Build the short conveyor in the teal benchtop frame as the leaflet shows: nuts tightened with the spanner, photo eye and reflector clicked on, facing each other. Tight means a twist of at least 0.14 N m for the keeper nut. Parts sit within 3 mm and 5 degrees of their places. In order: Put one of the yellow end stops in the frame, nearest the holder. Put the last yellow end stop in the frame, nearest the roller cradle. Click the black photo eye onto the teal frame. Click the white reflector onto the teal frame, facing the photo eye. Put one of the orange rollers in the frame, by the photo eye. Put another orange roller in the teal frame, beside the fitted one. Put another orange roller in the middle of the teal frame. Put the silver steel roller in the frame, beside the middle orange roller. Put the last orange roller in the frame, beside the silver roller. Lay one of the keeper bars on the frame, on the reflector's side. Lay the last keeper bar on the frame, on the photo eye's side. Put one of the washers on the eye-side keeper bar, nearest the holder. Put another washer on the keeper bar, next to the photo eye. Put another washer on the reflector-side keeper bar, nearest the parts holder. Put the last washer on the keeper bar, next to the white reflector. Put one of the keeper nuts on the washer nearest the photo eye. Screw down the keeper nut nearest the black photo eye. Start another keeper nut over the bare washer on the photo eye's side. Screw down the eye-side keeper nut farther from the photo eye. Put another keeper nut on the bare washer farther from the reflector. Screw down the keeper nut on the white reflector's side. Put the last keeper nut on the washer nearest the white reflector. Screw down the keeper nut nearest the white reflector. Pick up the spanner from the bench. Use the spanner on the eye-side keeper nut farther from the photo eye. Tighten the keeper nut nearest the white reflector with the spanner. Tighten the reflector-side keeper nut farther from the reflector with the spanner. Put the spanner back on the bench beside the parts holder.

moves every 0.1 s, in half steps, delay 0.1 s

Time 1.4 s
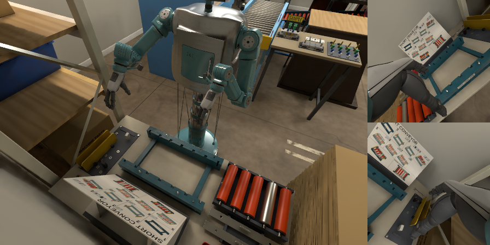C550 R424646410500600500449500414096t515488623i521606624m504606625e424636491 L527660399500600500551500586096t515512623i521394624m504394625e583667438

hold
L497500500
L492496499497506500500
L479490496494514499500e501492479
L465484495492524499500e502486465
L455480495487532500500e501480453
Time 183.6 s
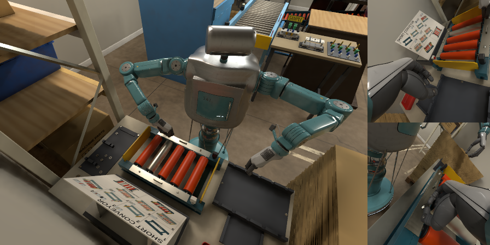C550 R475716408501600499588499453003t517533606i518558608m506543569e419652479 L575674335499600500589501545020t515471625i521436625m504436625e660633379

R500512500
R500512500
hold
R500502500
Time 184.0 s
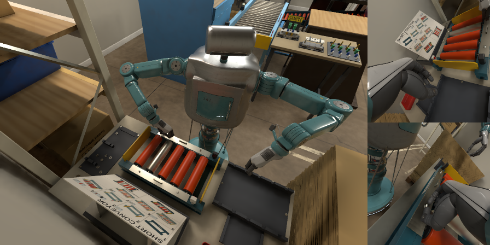C550 R475718408501600500588499453003t517533606i518558608m506543569e420653478 L575674335499600500589501545020t515471625i521436625m504436625e660633379

hold
hold
Rm500500499
R500498500t500501500i500499500m500500499
Rt500499500i500501500m500500501
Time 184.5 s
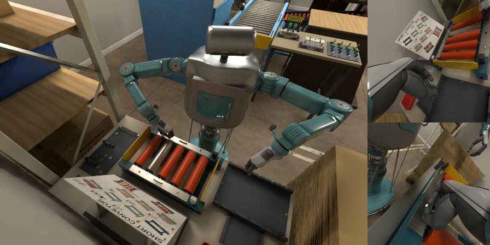C550 R475719408501600499588499453003t517533606i518558608m506543569e420653478 L575674335499600500589501545020t515471625i521436625m504436625e660633379

Rt500498500i500502500m500500501
Rt500497500i500503500
Rt500495500i499507500m500500502
Rt500497500m500500503
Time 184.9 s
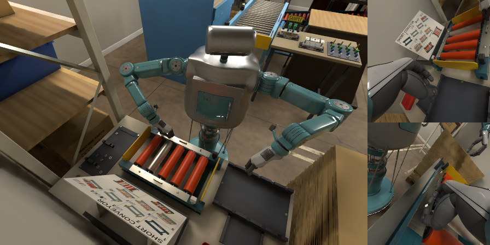C550 R475718408501600499588499453005t517532606i518560608m506543569e420653478 L575674335499600500589501545020t515471625i521436625m504436625e660633379

Rm500500504
Ri500501500
hold
R500496500
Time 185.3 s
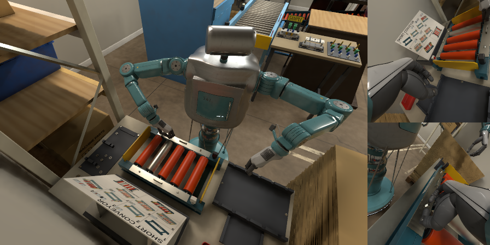C550 R475718408501600499588499453011t517528606i517566608m506543573e420653478 L575674335499600500589501545020t515471625i521436625m504436625e660633379

R497474500m500500501
R489450496500502500500
R457446486502510499500
R427452474502518499500
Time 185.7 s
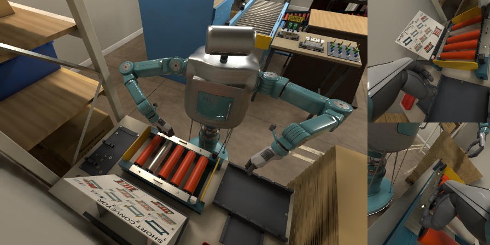C550 R474713408501600499588499452011t517528606i518566608m506543574e419651479 L575674335499600500589501545020t515471625i521436625m504436625e660633379

R409460470500520500500
R405466469500520500500
R401476467500522500500
R400484465500522500500
